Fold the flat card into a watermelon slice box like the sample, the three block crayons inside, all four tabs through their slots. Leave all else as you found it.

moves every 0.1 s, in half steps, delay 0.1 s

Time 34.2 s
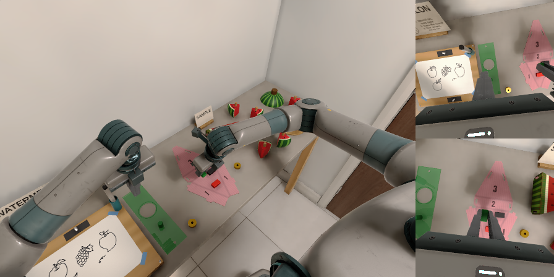C546 R496684382475593527573500568019e590626400 L448655343488598513573500568000e411611266

hold
R502522500
R502542500
R504558498
R504556500
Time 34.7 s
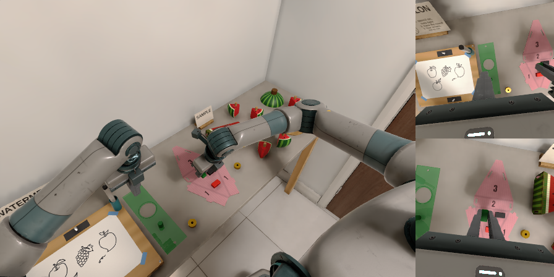C546 R496687382476593526573500568019e590629399 L448655343488598513573500568000e411611266

R504548500
R502536500
R502522500
R502510498500498500500
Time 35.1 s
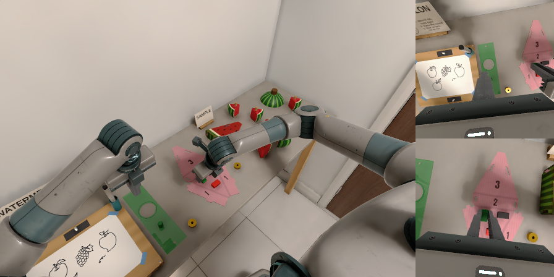C546 R496695382475593527573500568019e591633398 L448655343488598513573500568000e411611266

hold
hold
hold
R502498500500500500510
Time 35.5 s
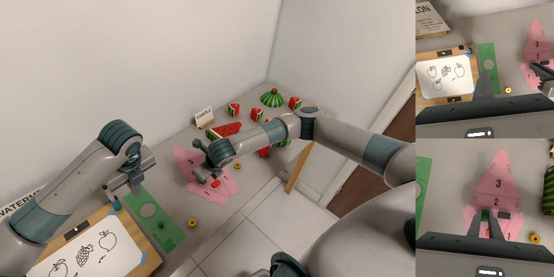C546 R496696382475593526573500568019e591634398 L448655343488598513573500568000e411611266

R502498500500500500508
R502494500
R502466500
R502432500
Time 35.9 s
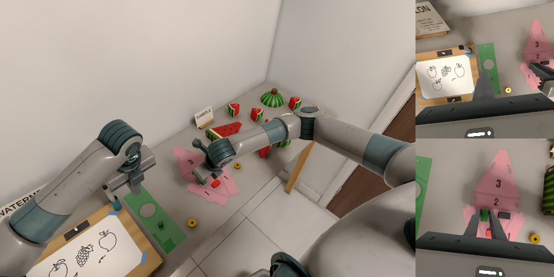C546 R496696382475593526573500568027e591633398 L448655343488598513573500568000e411611266

R504396498500496500500
R506376497502490498500
R511386493505472491500
R517410490506454485500
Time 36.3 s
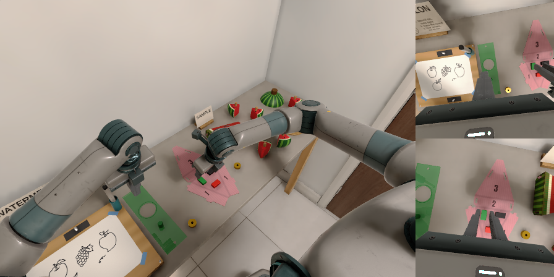C546 R496681382475593526571499571027e590623401 L448655343488598513573500568000e411611266

R523446485510434479500
R526470485511420475500
R530488483511410473500
R532496480511406473500
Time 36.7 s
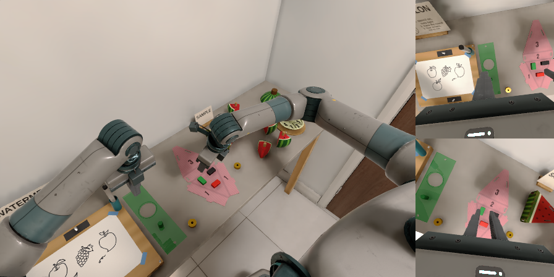C546 R500672380477595522541489590027e590614404 L448655343488598513573500568000e411611266

R532498480511404473500
R532498478511402473500
R532498480511400475500
R532498480509398475500
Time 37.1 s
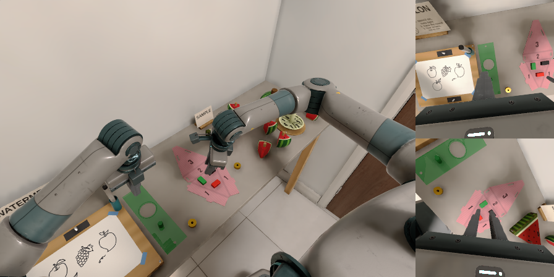C546 R504672377481597517488480597027e592608405 L448655343488598513573500568000e411611266

R532498480507398477500
R534498480507398477500 L506498501
R534498480506398479500 L522500520496500496500e502488532
R532498480506398479500 L543504541493500495500e507484566
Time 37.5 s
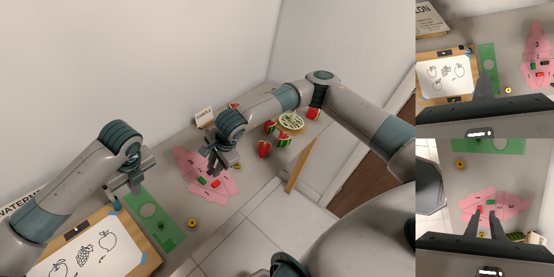C546 R509672374486598513436481575027e593603406 L448655343488598513573500568000e411611267

R532498482504398481500 L564506567489500491500e516474603
R534498482502398482500 L580508584489500489500e526480622
R532498480500398484500 L589510593487500487500e533474631
R532498480500398486500 L593510596487500487500e543480636
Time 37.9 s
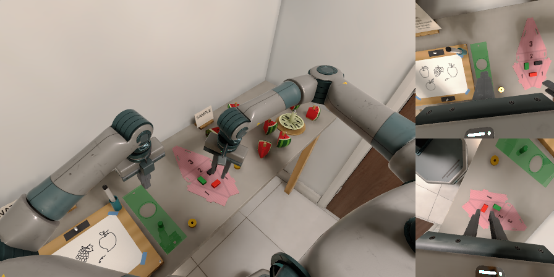C546 R514672371490599508405488529027e595599407 L458657353493600507573500568000e414607284

R532498478498396486500 L593510596486500485500
R534498480498398486500 L593510596486500485500
R532498482497402488500 L595512596486498485500
R530502483497408488500 L597514594487500487500
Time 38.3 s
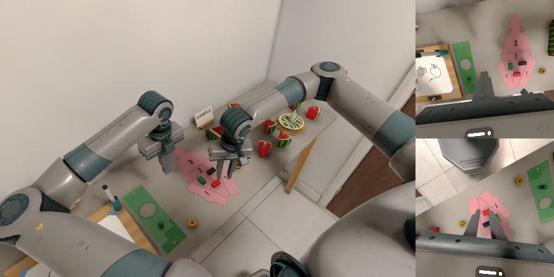C546 R518672368495600503404496474027e596597407 L472659368501600499573500568000e423607305

R525518485497422490500 L598526588487500487500
R521540488497436492500 L601542573489500487500
R513560492500458496500 L600564551491500489500
R509568495500478498500 L596582528491500491500
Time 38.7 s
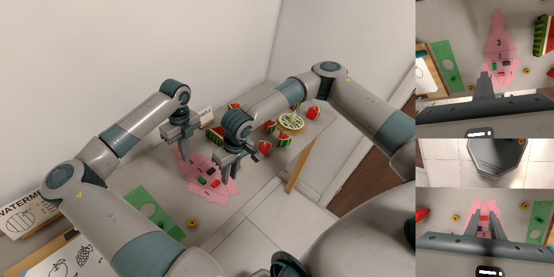C546 R522675366499600500423499436027e596599407 L488664382508599490573501568000e435611321

R504552496 L589594506493500493500
R502530498 L582598493495500492500
L569588488495500494500
L555574488497500494500e525544509
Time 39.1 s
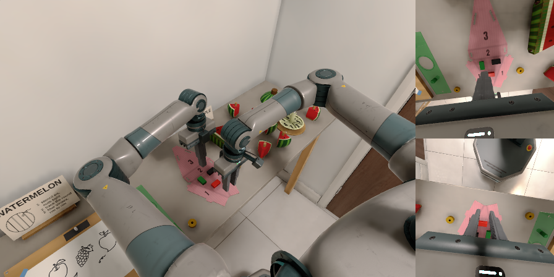C546 R523683365500600500427500432027e596604407 L502678383512598486573501568000e442621326

L535546490
L519524494
hold
R502498498
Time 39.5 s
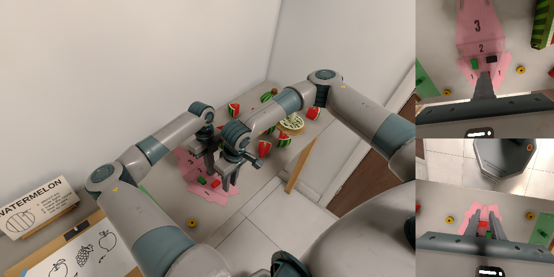C546 R523684366500600500427500432027e596604407 L507686382514598485573500568000e444624327

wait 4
R500500498 L500498498
hold
hold
R500498500500500500540 L500514500
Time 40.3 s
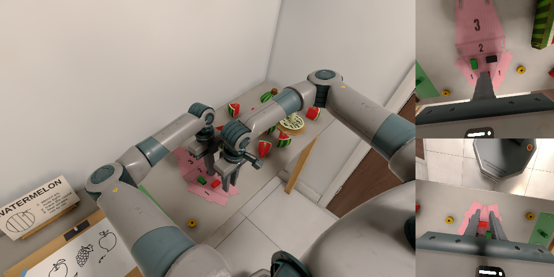C546 R522684365500600500427500432027e596604407 L507686382514598485573500568000e444624326

R502502500500500500540 L498528500
R502518500498500498540 L498542500
R500538498498500498540 L498544500
R500552498498500496540e493530495 L500540500
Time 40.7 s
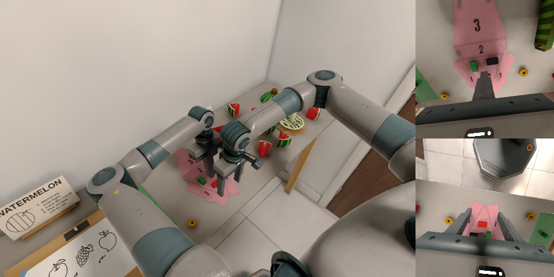C546 R522686366500600499427500432105e595606406 L506692382514598485573500568000e444627326

R500558498498502496516 L500534500500500500500
R500554498 L500528500
R500546498498500498500 L500524498
R502540498 L502516498
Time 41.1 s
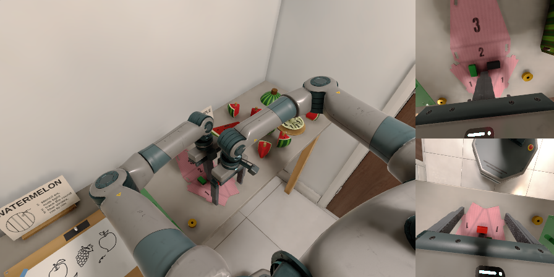C546 R522695365502600498426500432121e594611405 L506697383514598485573500568000e445630325

R502530498
R502520498
L502506498
hold
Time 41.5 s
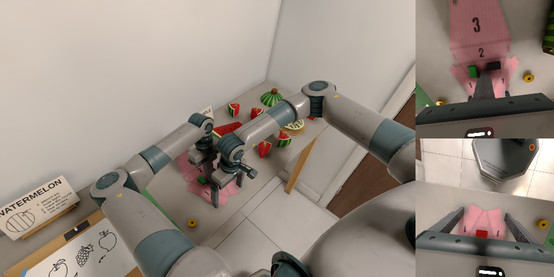C546 R522698365502600498427500432121e594613405 L506697382514598485573500568000e445630325

hold
R502506500500500500496
hold
R502506498500502500496
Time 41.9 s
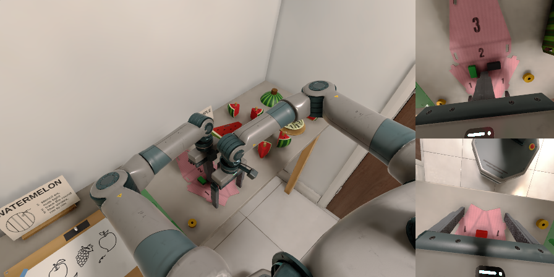C546 R522698365502600498427500432118e594613405 L506697382514598485573500568000e445630325

hold
R502506498500500498496
hold
R502506500500500498496
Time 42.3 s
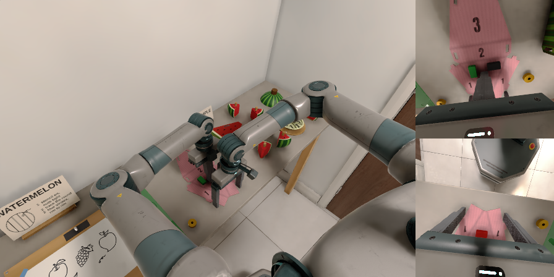C546 R522698365502600498427500432113e594613405 L506697382514598485573500568000e445630325

hold
R502506500500500500496
hold
R502504500500500500496
R500502502
R500500502
R500496502
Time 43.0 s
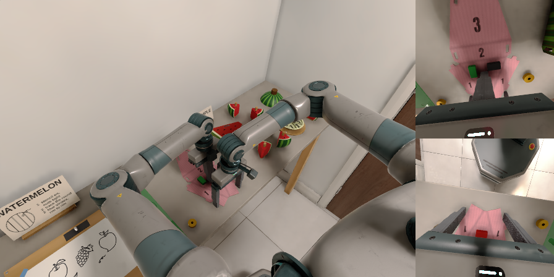C546 R522698365502600497427500432112e594613405 L506697383514598485573500568000e445630325

R500492502
R500488502
R500484502
R498484502
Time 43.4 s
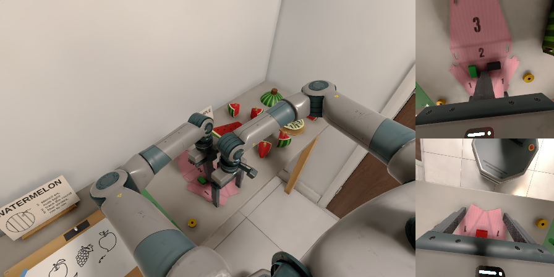C546 R522697365502600497427500432111e594612405 L506697383514598485573500568000e445630325

R498486502500502500505
hold
hold
R500496502502500502505
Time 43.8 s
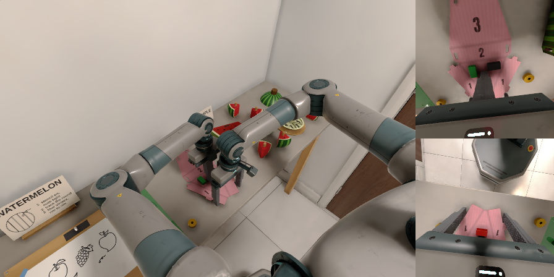C546 R522696365503600497427500432109e594612405 L506697383514598485573500568000e445630325

hold
hold
R500498502500500500500
hold
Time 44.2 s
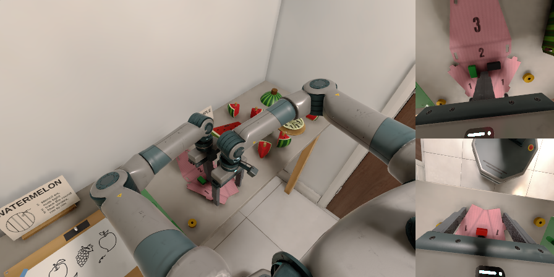C546 R522696365502600497427500432109e594611405 L506697383514598485573500568000e445630325

hold
hold
R500500502
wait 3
R500498502
R500496502
R500492502
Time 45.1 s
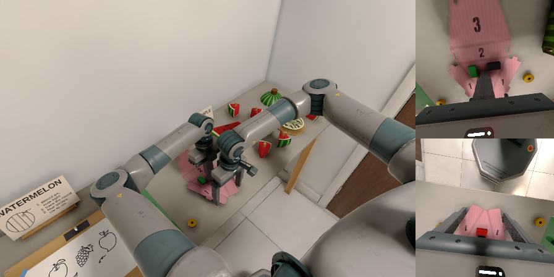C546 R522696365503600497427500432109e594611405 L506697383514598485573500568000e445630325

R500490502
R500490502502500500505
R500490502
R500490502502500500505
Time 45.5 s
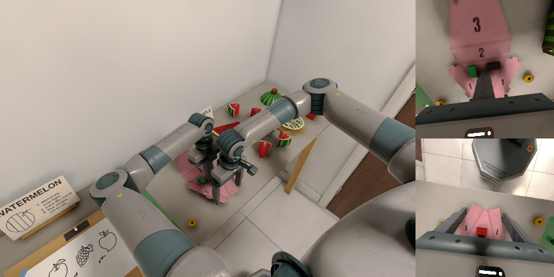C546 R522694366503600497427500432106e594610405 L506697383514598485573500568000e445630325

R500492502
R500494502500500500505
R500494502
R500496500500502500505
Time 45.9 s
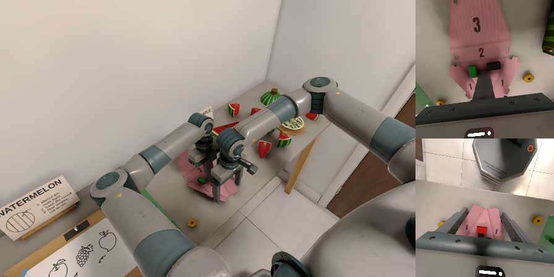C546 R522693366503600497427500432100e594610405 L506697383514598485573500568000e445630325

R500494500
R500496500500500500505
R500494500
R500496500500500500505
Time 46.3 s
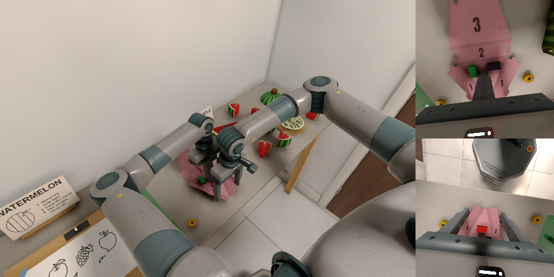C546 R522692366503600497427500432093e594609405 L506697383514598485573500568000e445630325

hold
R500496500500500500505
hold
R500496500500500500505
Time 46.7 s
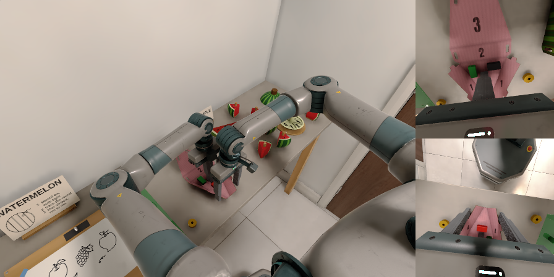C546 R521692366503600497427500432085e594609405 L506697383514598485573500568000e445630325

R500494502
R500496502502500500505
hold
hold
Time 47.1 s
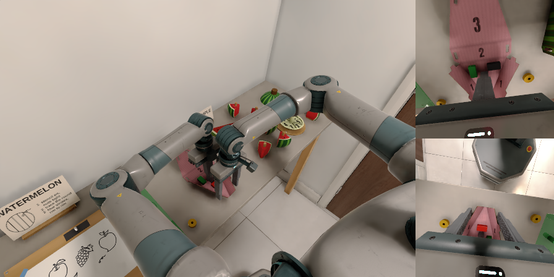C546 R521691366503600497427500432077e594608406 L506697383514598485573500568000e445630325

hold
R502498500
hold
hold
L502498500
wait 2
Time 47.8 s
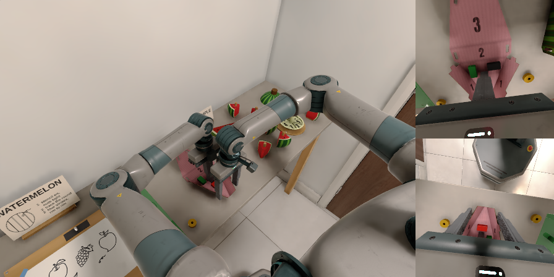C546 R521691366503600498427500432077e594608406 L506697383514598485573500568000e445630325

hold
hold
R504508496498500498490 L504504496
R505516493496500496500 L504506496
R507526491 L503508494
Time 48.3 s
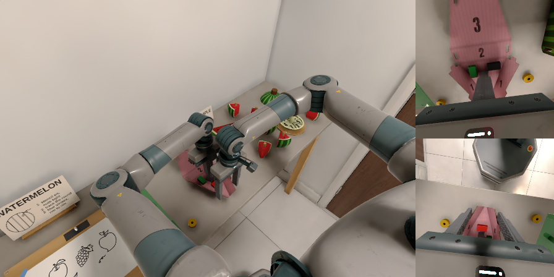C546 R522691366503600497427500432068e594609405 L506697383514598485573500568000e445630325

R509532491494500497490 L504508496
R511534491495500494490
R509530493493500495468 L504502496
R508524495 L504478496
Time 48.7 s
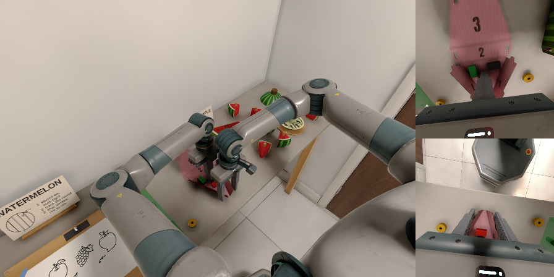C546 R523696365506600494427500432047e593612405 L506697383514598485573500568000e445630325

L500448498500500500500
L484416516505500506500
L466406536511500511500
L441426565518500518500
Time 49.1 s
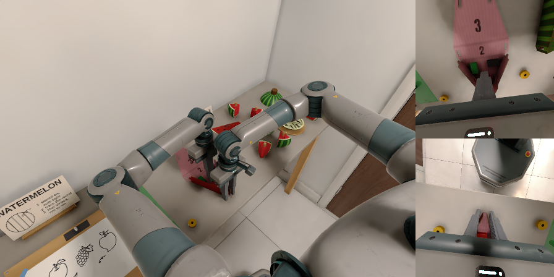C546 R523698365507600493427500432027e594613405 L505688384512598487573500568000e444625326

L419458586525500521500
R502498498 L406482599527500525500
L403494603529500527500
L412496592527500525500
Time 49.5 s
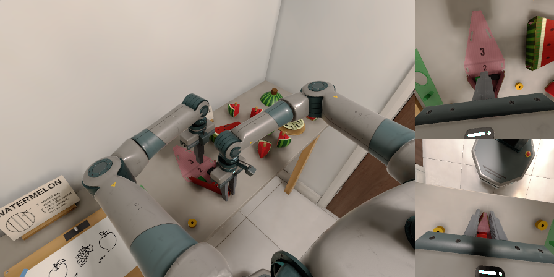C546 R523698364507599493427500432027e594613405 L491683399500600500573500568000e444619328

L428496576523500522500
L453496548
L477498525509502509500
L491498509
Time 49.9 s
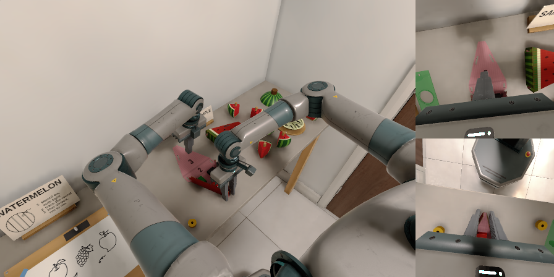C546 R523698364507599493427500432027e594613405 L482683409491599510573500568000e444617329

L498498502
hold
hold
R502498500500500500490 L502516500500500500540
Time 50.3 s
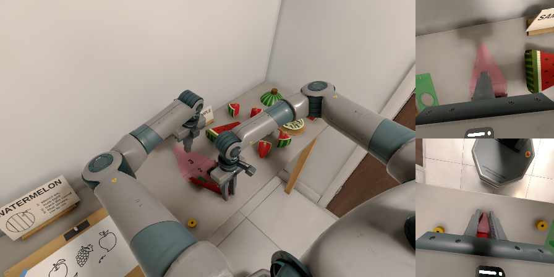C546 R523698364507599493427500432027e594613405 L482683409490599511574500567000e444617329

R502498500500500500490 L502534502500500500540
L502552502500500500540e510522503
L504556502500500500540
R500494498500500498500 L504554502500500500540
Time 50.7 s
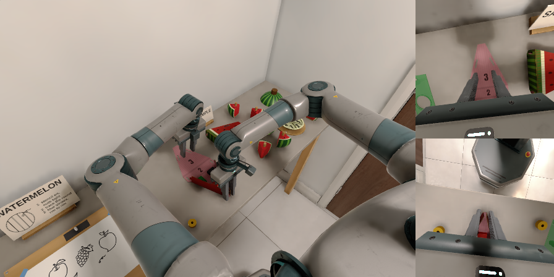C546 R523698364507599492427500432023e594613405 L482689410490599510574500567069e445619329

R500488498498500496500 L502548502500500500540
R500482498496500496500 L502540500500500500540
R500478500496500496500 L502532498500500500515
R502478500496500496500 L502522498
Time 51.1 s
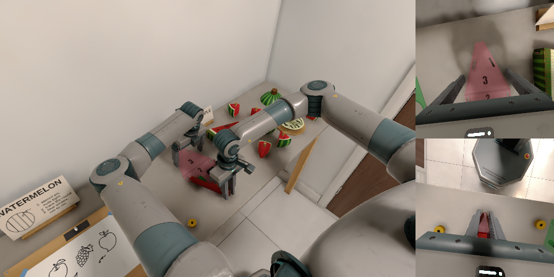C546 R523696364509599491427500432023e593612405 L482697410491599510574500567123e446623329

R502480500495500494500
R502484498
hold
hold
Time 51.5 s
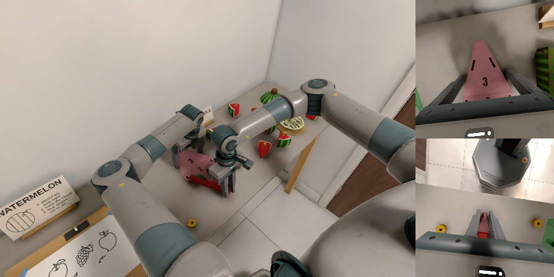C546 R523693364511599488427500432023e592611405 L482698410491599510574500567123e446624329

hold
R500498500
hold
R500498500500500500507 L500498498500500500497
hold
L502498498500500500497
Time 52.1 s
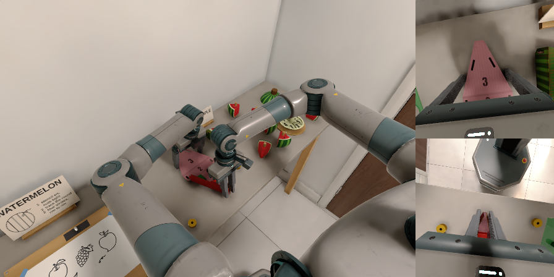C546 R523693365511599488427500432023e592611405 L482698410491599510574500567120e446624329

hold
L502498498500500500497
hold
L502498498500500500497
